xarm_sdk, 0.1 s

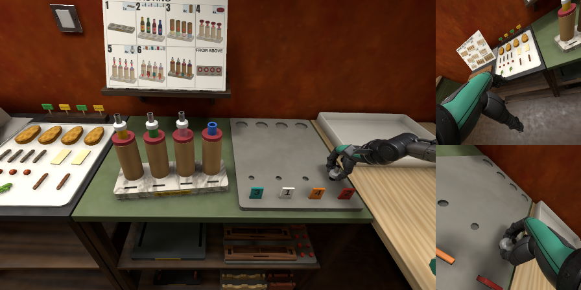R 434 -583 47, 1 1 -100, 96 -27 1, 23, tips 15 27 124, 24 65 125, 6 65 125, -10 41 64, -21 39 57. L 431 369 242, 0 0 -100, -100 0 0, 96, tips 15 12 123, 21 -106 124, 4 -106 125, -13 -107 122, -28 -104 102. Base. Head -22 33. Camera 126 -33 536, 72 -31 -62, -37 -93 4
right.set_servo_cartesian([434.3, -582.8, 47.0, 179.4, -0.9, 74.6])
right.set_gripper_position(203)
right.move_thumb(15.2, 27.2, 124.1)
right.move_index(23.7, 64.8, 125.4)
right.move_middle(6.0, 65.4, 125.2)
right.move_ring(-10.2, 40.6, 63.8)
right.move_little(-21.0, 38.9, 57.1)
left.set_servo_cartesian([431.0, 369.0, 241.6, 180.0, 0.0, -90.0])
left.set_gripper_position(850)
left.move_thumb(15.1, 12.0, 123.1)
left.move_index(21.1, -105.7, 124.2)
left.move_middle(4.0, -106.2, 125.3)
left.move_ring(-12.5, -106.9, 121.5)
left.move_little(-28.1, -104.4, 102.2)
base.move(0.0, 0.0, 0.0)
head.move(-21.6, 33.2)

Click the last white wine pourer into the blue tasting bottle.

right.set_servo_cartesian([442.3, -565.5, 81.7, 179.5, -1.0, 74.6])
right.set_gripper_position(64)
right.move_thumb(20.2, 67.2, 105.1)
right.move_index(20.7, 42.8, 116.4)
right.move_middle(5.0, 44.4, 115.2)
right.move_ring(-10.2, 40.6, 60.8)
right.move_little(-20.0, 39.9, 54.1)
left.set_servo_cartesian([430.8, 369.3, 241.7, 180.0, 0.0, -90.0])
base.move(-0.1, 0.1, 0.0)
head.move(-21.4, 33.1)
